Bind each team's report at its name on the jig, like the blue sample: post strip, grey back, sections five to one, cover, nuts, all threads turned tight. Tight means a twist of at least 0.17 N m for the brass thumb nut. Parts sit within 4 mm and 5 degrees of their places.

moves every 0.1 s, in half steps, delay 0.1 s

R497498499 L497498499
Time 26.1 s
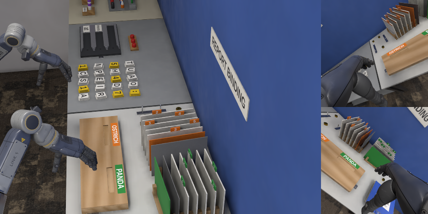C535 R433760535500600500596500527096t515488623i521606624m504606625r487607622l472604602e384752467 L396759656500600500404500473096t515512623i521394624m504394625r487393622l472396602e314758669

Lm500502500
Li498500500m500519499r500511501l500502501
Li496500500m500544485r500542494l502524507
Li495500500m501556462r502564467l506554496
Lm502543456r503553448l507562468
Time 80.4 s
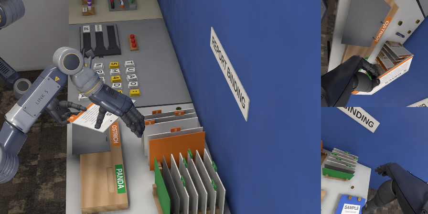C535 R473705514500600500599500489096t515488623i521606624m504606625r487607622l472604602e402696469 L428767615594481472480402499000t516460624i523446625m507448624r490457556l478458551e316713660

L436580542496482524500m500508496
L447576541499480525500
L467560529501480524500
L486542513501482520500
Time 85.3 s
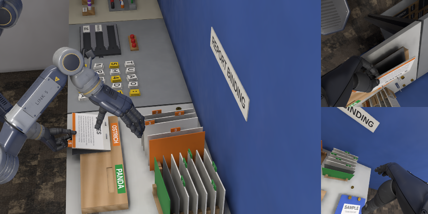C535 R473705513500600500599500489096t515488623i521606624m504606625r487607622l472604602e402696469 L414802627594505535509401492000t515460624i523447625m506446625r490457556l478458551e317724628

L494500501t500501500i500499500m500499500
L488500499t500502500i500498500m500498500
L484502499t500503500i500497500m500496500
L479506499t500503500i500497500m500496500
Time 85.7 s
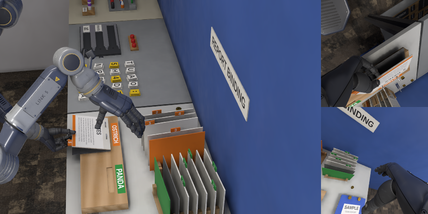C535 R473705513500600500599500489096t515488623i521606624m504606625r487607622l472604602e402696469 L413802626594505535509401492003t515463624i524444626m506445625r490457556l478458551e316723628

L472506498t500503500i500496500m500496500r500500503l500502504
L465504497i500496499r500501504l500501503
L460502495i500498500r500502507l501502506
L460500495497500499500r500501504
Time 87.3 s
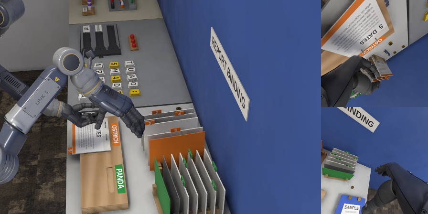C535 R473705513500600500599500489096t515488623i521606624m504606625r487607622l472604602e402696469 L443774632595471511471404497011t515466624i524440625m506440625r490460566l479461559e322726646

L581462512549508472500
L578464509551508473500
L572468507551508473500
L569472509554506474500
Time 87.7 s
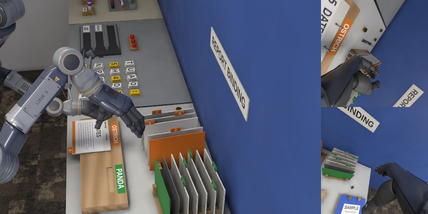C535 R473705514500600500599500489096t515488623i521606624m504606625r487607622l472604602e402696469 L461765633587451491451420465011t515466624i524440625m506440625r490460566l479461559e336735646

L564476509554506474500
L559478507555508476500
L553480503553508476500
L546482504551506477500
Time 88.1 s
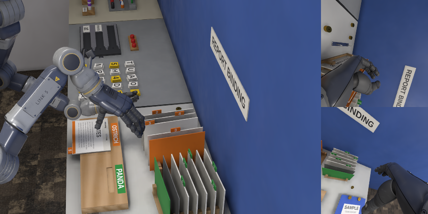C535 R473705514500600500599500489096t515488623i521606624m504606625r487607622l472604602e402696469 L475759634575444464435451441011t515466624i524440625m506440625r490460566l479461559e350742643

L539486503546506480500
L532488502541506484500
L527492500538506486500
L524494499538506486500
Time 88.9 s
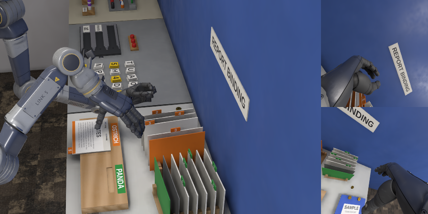C535 R473705513500600500599500489096t515488623i521606624m504606625r487607622l472604602e402696468 L490756632555463425424513437011t515466624i524440625m506440625r490460566l479461559e381745619

L530494499557510479500
L529494499559512480500
L524494499559512480500
L523498498559512480500
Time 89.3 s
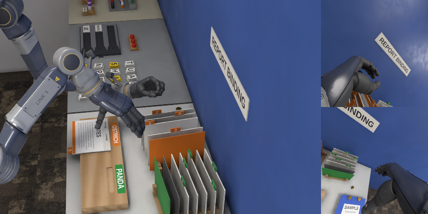C535 R473705514500600500599500489096t515488623i521606624m504606625r487607622l472604602e402696468 L497755631545491411424549457011t515466624i524440625m506440625r490460566l479461559e399740625

L522500496560512482500
L520500495560514482500
L517500494558514483500
L516502492558514483500e532478520
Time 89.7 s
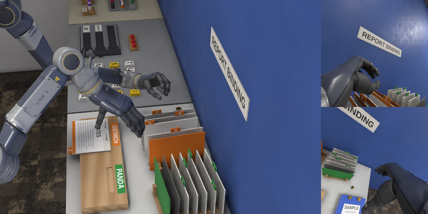C535 R473705514500600500599500489096t515488623i521606624m504606625r487607622l472604602e402696468 L501757630537526411430571492011t515466624i524440625m506440625r490460566l479461559e408736634

L515504490558516483500
L513504489558516483500
L511506490559516485500
L509508491560516486500
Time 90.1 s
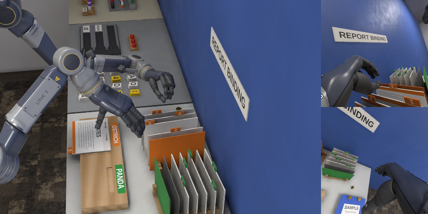C535 R473705514500600500599500489096t515488623i521606624m504606625r487607622l472604602e401696468 L505760628532559426441574533011t515466624i524440625m506440625r490460566l479461559e413732638

L507508492558518487500
L505512488558518487500
L504514489558518487500
L501516488558520487500e504500489
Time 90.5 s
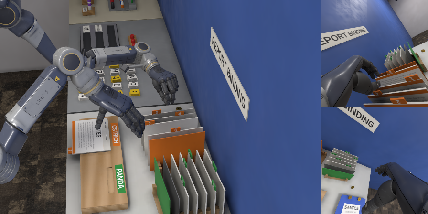C535 R473705514500600500599500489096t515488623i521606624m504606625r487607622l472604602e401696468 L507764627531583455455555570011t515466624i524440625m506440625r490460566l479461559e414731638

L500518491556520488500e503500488
L500518491556518491500
L498516492547516492500
L497512495537514493500
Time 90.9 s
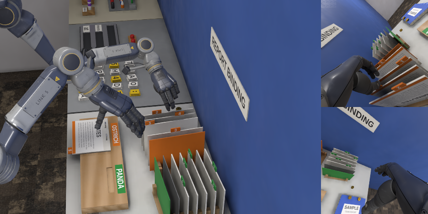C535 R473705514500600500599500489096t515488623i521606624m504606625r487607622l472604602e402696468 L508768627534593488471523593011t515466624i524440625m506440625r490460566l479461559e414732636

L496508497522508496500
L497502499
hold
hold
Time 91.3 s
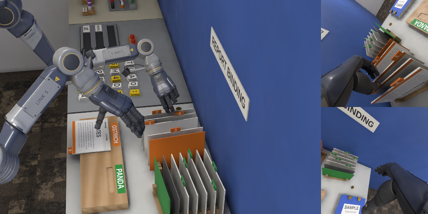C535 R473705514500600500599500489096t515488623i521606624m504606625r487607622l472604602e402696468 L508770627536593499476510597011t515466624i524440625m506440625r490460566l479461559e413733635

L498516501
L498532501498500501500
L498536501
L498532501
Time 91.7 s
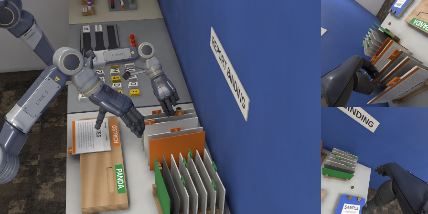C535 R473705514500600500599500489096t515488623i521606624m504606625r487607622l472604602e401696468 L508775627536593499476511596011t515466624i524440625m506440625r490460566l479461559e413733635

L496528502500500500500
L496522500
L497512499
L497506499
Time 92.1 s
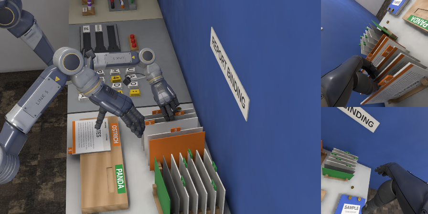C535 R473705514500600500599500489096t515488623i521606624m504606625r487607622l472604602e401696468 L508780627536593499476511596011t515466624i524440625m506440625r490460566l479461559e413733636

L497502499
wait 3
Lm500499501
hold
L497500499m500498501
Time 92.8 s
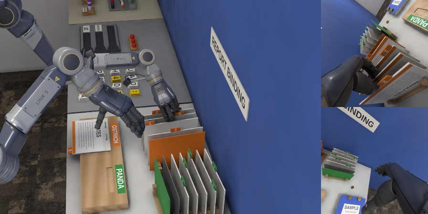C535 R473705514500600500599500489096t515488623i521606624m504606625r487607622l472604602e402696468 L508781627536593498476511596010t515466624i524440625m506441625r490460566l479461559e413733636

hold
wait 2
Lt500495500i500504500m500505500
hold
Lt500495500i500504500m500505500
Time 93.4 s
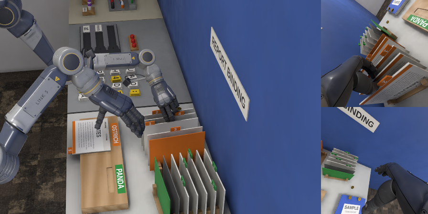C535 R473705514500600500599500489096t515488623i521606624m504606625r487607622l472604602e402696468 L508781626536593498476511596009t515465624i524441625m506441625r490460566l479461559e413733636

Lt500495500i500505500m500506500
Lt501500500m500501500
Li500505500m500500499
Lt501489496i499503498m500505497r500500499
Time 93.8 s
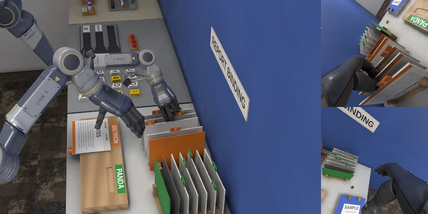C535 R473705514500600500599500489096t515488623i521606624m504606625r487607622l472604602e401696468 L508781626536593498476511596001t515462625i524446626m506446627r490460566l479461559e413733636

Lt502478492i498506497m499510495r500500497l500500498
Lt503472488i497509495m499512494l501500497
Lt503475489m499512494r500500497
Lr500500497l501499498
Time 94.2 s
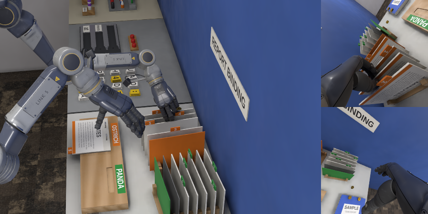C535 R473705514500600500599500489096t515488623i521606624m504606625r487607622l472604602e402696468 L508781626536593498476511596000t515460624i524446625m506446625r490460563l479461557e413733636

Ll500500498
L498496501r500500497l500500498
hold
L497494499t503477490i498511495m499513493r500500497l500499498
L497490499
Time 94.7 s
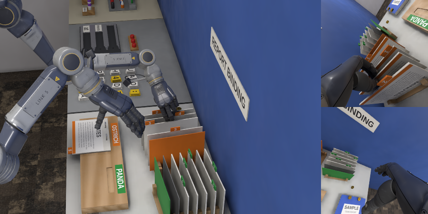C535 R473705514500600500599500489096t515488623i521606624m504606625r487607622l472604602e401696468 L508781626536593498476511596000t515459624i523446625m506446626r491460560l479460554e413733636

L497480499
L496470502i497510496r499499498l500499498
L496458502
L498446501
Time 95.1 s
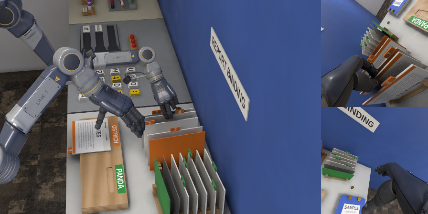C535 R473705514500600500599500489096t515488623i521606624m504606625r487607622l472604602e401696468 L508777626536593499476511596000t516460624i524447625m509446625r490460558l479459552e413733636

L498434501r500498499e513492496
L498424501
L497414499
L498408501
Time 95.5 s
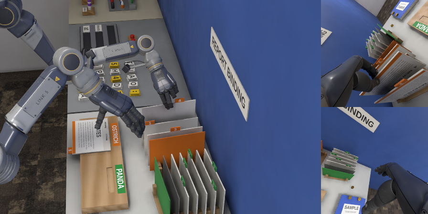C535 R473705514500600500599500489096t515488623i521606624m504606625r487607622l472604602e402696468 L508764626536593498476511596000t516460624i523446625m509446625r490458556l478458551e414732635

L496418502491492500500
L495440503473478500500
L493456504459470498500
L491460504454466496500
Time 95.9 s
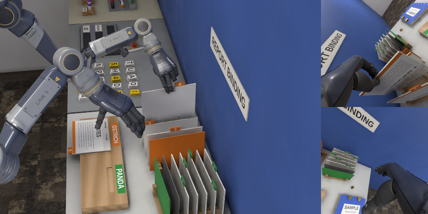C535 R473705514500600500599500489096t515488623i521606624m504606625r487607622l472604602e402696468 L508747626536593493469519593000t516460624i523446625m509446625r490457556l478459551e416731636

L490462503449466496500
L487464500447468497500i498509496m496515492e465524473
L481468498445470496500
L479474497445472496500
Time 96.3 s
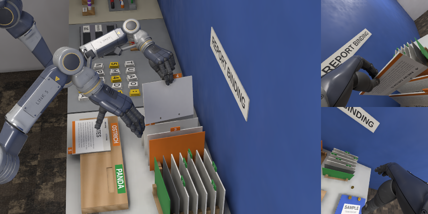C535 R473705514500600500599500489096t515488623i521606624m504606625r487607622l472604602e402696468 L506738626543585469449551569000t515460624i523446625m508446625r490457556l478459551e409736632

L477480498445474496500
L473484495442476495500
L468488493442480495500
L463492493441484493500
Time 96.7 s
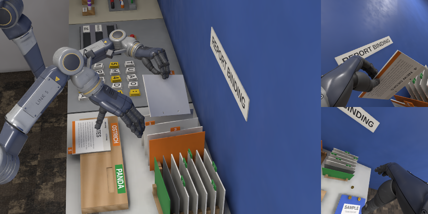C535 R473705514500600500599500489096t515488623i521606624m504606625r487607622l472604602e402696468 L502733624554565446440574530000t515460624i523446625m507447625r490457556l478459551e396742627

L461498492439486494500
L456504492439488494500
L452508492439490494500
L449512491437492493500
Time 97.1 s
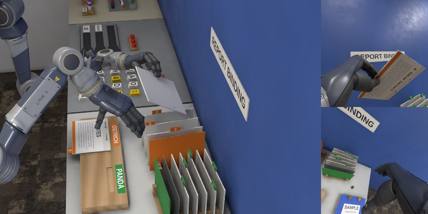C535 R473705514500600500599500489096t515488623i521606624m504606625r487607622l472604602e402696468 L494732622563534430442581488000t515460624i523446625m507447625r490457556l478459551e379746625

L446518493437496493500
L441524493439498494500
L437528495440500496500
L433534495438504497500
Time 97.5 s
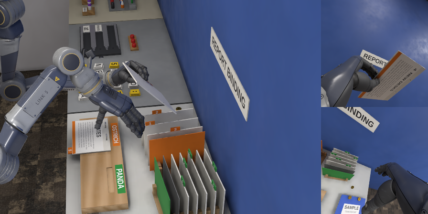C535 R473705514500600500599500489096t515488623i521606624m504606625r487607622l472604602e402696468 L483735620567499425446568451000t515460624i523446625m507447625r490457556l478459551e362746629

L429540497439506498500
L426544498440508500500
L423546502441510502500
L421550503444512503500
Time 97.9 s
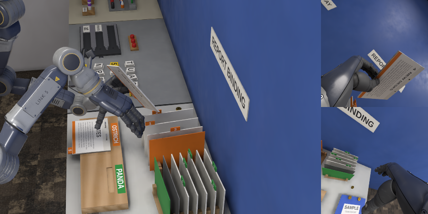C535 R473705514500600500599500489096t515488623i521606624m504606625r487607622l472604602e402696468 L467743619564466431444540428000t515460624i523446625m507447625r490457556l478459551e351744635

L419554504445514507500
L419554506447516510500
L420556510451518513500t501477490m498513493
L421556512452518515500
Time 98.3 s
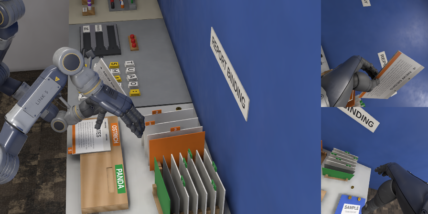C535 R473705514500600500599500489096t515488623i521606624m504606625r487607622l472604602e402696469 L450754620561444444435505424000t515460624i523446625m507447625r490457556l478459551e344741639

L422556513451518519500
L426556516454520525500m502510494
L431554518456520528500
L434552519458518532500
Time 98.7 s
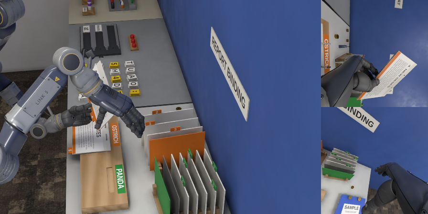C535 R473705513500600500599500489096t515488623i521606624m504606625r487607622l472604602e402696469 L433766624564436458428469438000t515460624i523445625m503448625r490457556l478459551e336736644

L438548519458516538500
L443544519460514542500
L451540517462512545500
L459536516466510548500
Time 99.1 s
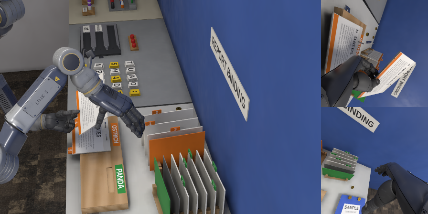C535 R473705514500600500599500489096t515488623i521606624m504606625r487607622l472604602e402696469 L420778628577444469436433462000t515460624i523445625m505447625r490457556l478459551e326727652

L465530515466508550500t500477490m500511494
L472526516470504552500
L482522513474502553500
L488518508477498553500
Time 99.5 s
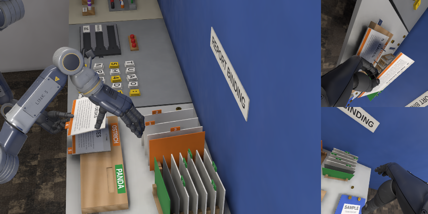C535 R473705514500600500599500489096t515488623i521606624m504606625r487607622l472604602e402696469 L414785631591466475461409484000t515460624i523445625m505447624r490457556l478459551e320715663

L493514504482496549500
L496508502487496537500
L497504499493498523500
hold
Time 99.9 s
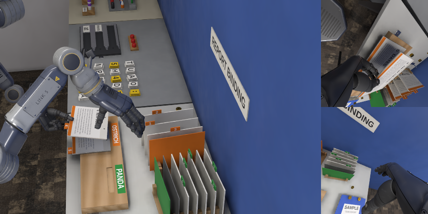C535 R473705514500600500599500489096t515488623i521606624m504606625r487607622l472604602e402696469 L412790633598501480501400500000t515460624i523446625m506447624r490457556l478459551e314707663

L498500501
Lt499477490m500510495
hold
hold
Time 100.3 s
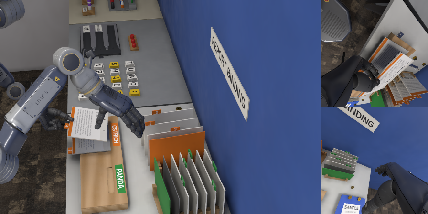C535 R473705514500600500599500489096t515488623i521606624m504606625r487607622l472604602e402696469 L412791633598505480505400500000t515460624i523446625m506447624r490457556l478459551e313707661

L500506500502496499500
L500512500505492497500
L500514500508490498500
L501514497506492499500
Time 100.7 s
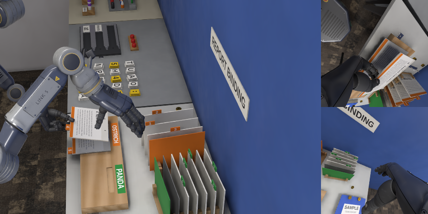C535 R473705514500600500599500489096t515488623i521606624m504606625r487607622l472604602e402696469 L413792634599505483504400499000t515460624i523446625m507447625r490457556l478459551e312709657

L499512498504494500500
L500508500502498499500
L499508503
L499510503
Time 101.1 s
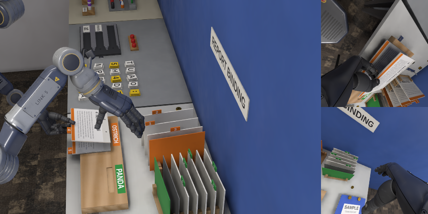C535 R473705513500600500599500489096t515488623i521606624m504606625r487607622l472604602e402696469 L413795633599505488504400495000t515460624i523446625m507447625r490457556l478459551e311712650

L498508501
L499504498
L497504499
L497506504
